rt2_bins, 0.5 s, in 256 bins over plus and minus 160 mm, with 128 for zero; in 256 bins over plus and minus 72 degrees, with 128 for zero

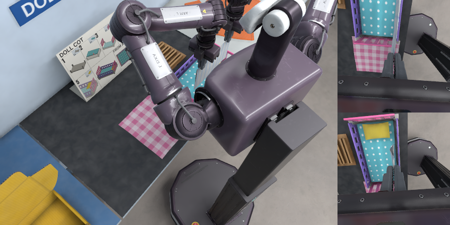R 390 -244 337, 0 1 -100, -95 -30 0, 2. L 333 -58 338, 0 0 -100, -96 -29 0, 2. Base. Camera -198 466 1203, 42 -29 -86, -56 -83 0

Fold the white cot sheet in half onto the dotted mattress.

0 128 128 120 128 128 128 243 128 129 119 128 128 128 255 128 128 128
